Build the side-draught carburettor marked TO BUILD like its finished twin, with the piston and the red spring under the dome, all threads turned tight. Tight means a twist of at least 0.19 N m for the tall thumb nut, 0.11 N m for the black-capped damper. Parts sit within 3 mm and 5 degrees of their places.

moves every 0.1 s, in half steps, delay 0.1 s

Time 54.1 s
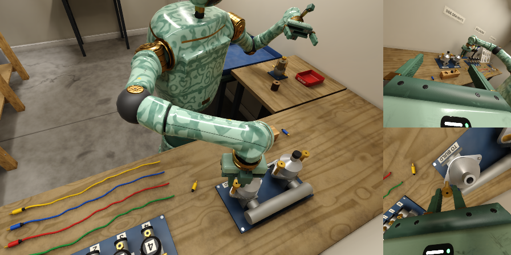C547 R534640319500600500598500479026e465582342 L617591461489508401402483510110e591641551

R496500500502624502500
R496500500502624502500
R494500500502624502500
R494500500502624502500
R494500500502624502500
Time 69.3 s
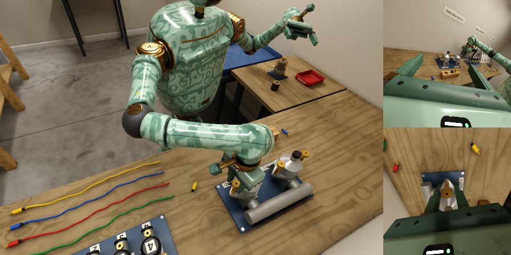C547 R534641319500600500428500569034e464594341 L617591461489508401402483510110e591641551

R500498502498380500500
R500498500498382500500
R500498500498382498500
R500500500500382498500
R500500500498382500500
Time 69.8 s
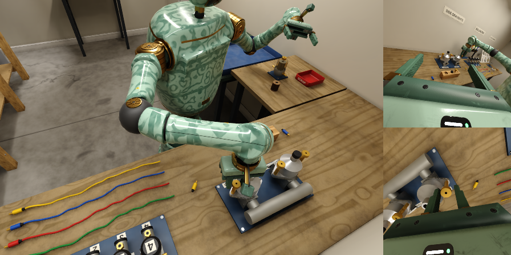C547 R534641319500600500406500467034e464589341 L617591461489508401402483510110e591641551

R500500502498382500500
R500498502498382498500
R500498502498382498500
R500498500498382498500
R500500500500382500500
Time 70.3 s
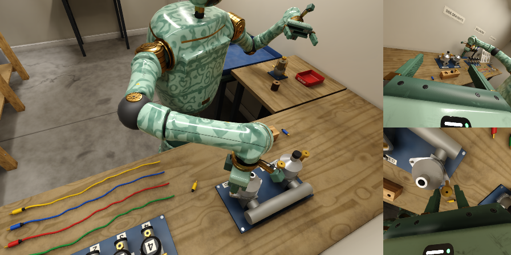C547 R534641319500600500486500401034e464586342 L616591461489508401402483510110e591641551

R500500500498382500500
R498500502498382498500
R498498502498382498500
R498498500498382500500
R500500500498380500500
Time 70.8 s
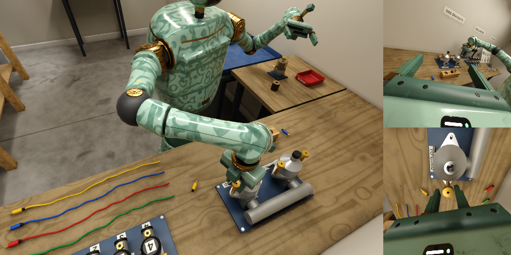C547 R534641319500600500582500442034e464583342 L616591461489508401402483510110e591641551

R500498500500382498500
R500498502500382498500
R500498500498390498489
R500500502498432500500
R500500500500484500500
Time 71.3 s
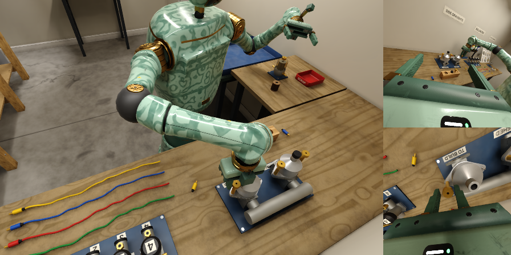C547 R534641319500600500591500540026e465581342 L617591461489508401402483510110e591641551

R498500500500548500500
R498500500502596502500
R498500500502618502500
R496500500502622502500
R496500500502622500500
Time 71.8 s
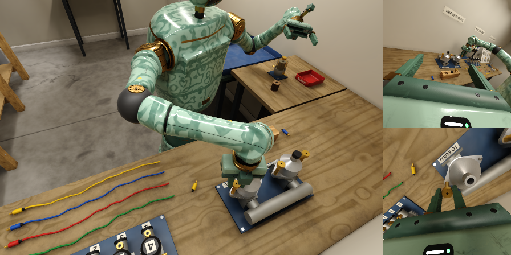C547 R534641319500600500597500477026e465582342 L617591461489508401402483510110e591641551

R496500500502624500500
R494500500502622502500
R494500500502622502500
R494500500502622502500
R494500502502622502500
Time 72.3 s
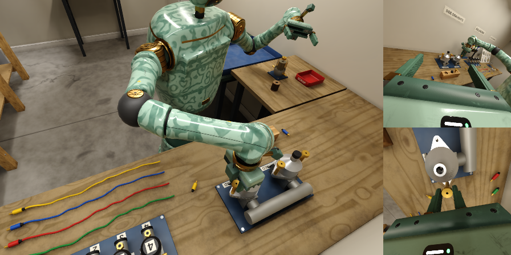C547 R534641319500600500522499402025e464585342 L617591461489508401402483510110e591641551

R496500502502622502500
R496500502504622500500
R496500500502622500500
R496500500502622502500
R496500500502620502500
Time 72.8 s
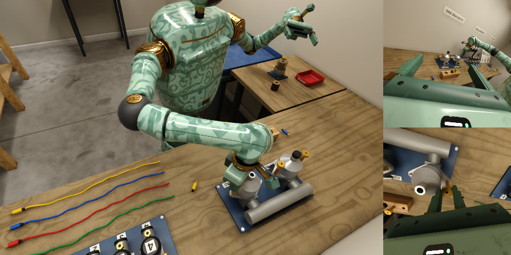C547 R534641319500600500422500438025e464589341 L617591461489508401402483510110e591641551

R496500498502620502500
R496500498502622500500
R496500498502622500500
R494500498502622502500
R494500498502622502500
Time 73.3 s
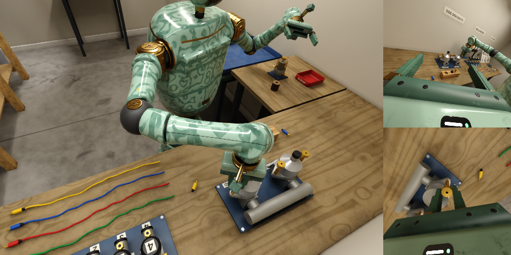C547 R534641319500600500410500543025e465593341 L617591461489508401402483510110e591641551

R494500498502622502500
R494500498502614502492
R494500500500574500500
R494500500500532500500
R494500500500524502500
